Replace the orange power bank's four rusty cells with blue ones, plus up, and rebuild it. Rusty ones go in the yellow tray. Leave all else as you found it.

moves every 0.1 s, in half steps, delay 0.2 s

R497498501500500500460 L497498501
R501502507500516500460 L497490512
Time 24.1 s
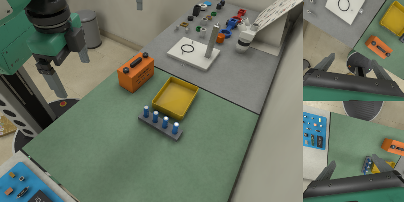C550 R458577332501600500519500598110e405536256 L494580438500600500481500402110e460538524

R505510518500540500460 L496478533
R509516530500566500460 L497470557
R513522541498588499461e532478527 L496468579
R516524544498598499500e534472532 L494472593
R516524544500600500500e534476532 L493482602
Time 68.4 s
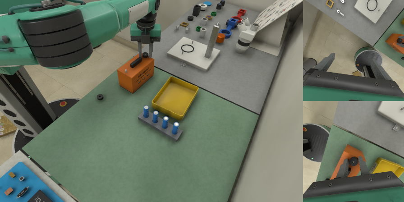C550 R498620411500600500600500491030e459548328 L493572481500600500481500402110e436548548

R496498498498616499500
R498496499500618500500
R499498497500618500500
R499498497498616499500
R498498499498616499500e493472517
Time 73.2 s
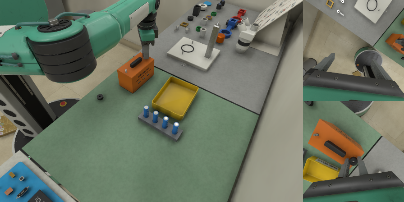C550 R498620411500600500470500596024e460555326 L493572481500600500481500402110e436548548

R497496497500546500500e500492504
R498498499500594500500
R498498499500614500500
R496498498500616500500
R496498498498616499500e498482506
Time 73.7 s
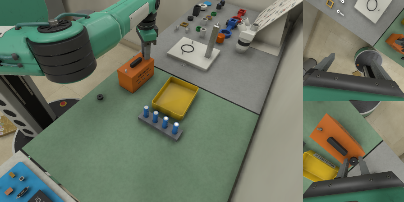C550 R498620411500600500477500597030e460555326 L493572481500600500481500402110e436548548

R498498499498618499500
R498498499500616500500
R496498498500614500500
R499498497499614497500
R498498499499616497500
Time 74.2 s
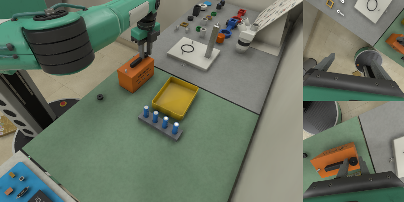C550 R498620411500600500578500563030e459551327 L493572481500600500481500402110e436548548

R496498498500616500500e497480507
R496498498500616500500
R498496499500616500500
R498498499500614500500
R499498497499616497500
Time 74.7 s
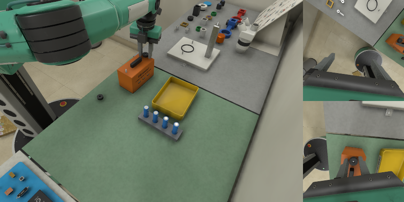C550 R498620411500600500591500458030e458545328 L493572481500600500481500402110e436548548

R499498497498616499500
R496498498500616500500
R498498499500616500500e494474515
R496498498498616499500
R498496499498616499500
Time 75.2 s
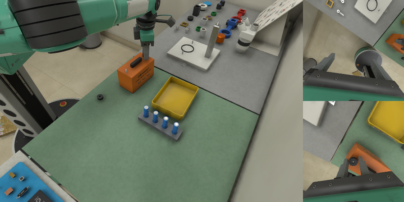C550 R498620411500600500503500400030e457540330 L493572481500600500481500402110e436548548

R498498499500616500500
R499498497500618500500
R496498498498616499500
R496496498498608499497
R498496499500566500500
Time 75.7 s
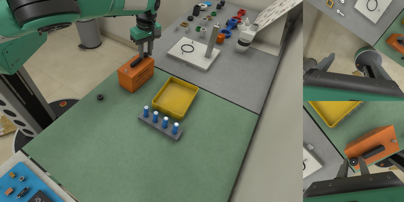C550 R498620411500600500412500453030e455532334 L493572481500600500481500402110e436548548

R498498499500522500497
hold
R496498498500500500497
hold
R496498498500500500497
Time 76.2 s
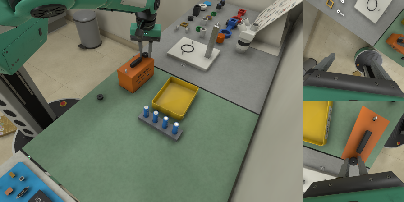C550 R498620411500600500400500503024e453528337 L493572481500600500481500402110e436548548

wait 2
R498498499500450500500
R498498499502400501497
R498498499502384501500
R496498498502384501500
R496498498502384501500
R496498498502384501500e509530489
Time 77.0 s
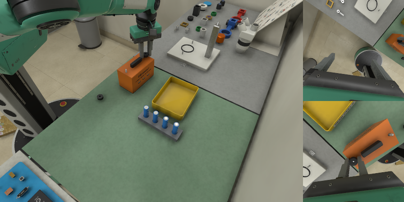C550 R498620411500600499415500447024e455533334 L493572481500600500481500402110e436548548

R498498499502386501500
R498498499502384501500
R498498499502382501500
R498498499502384501500
R498498499502386501500e503520493
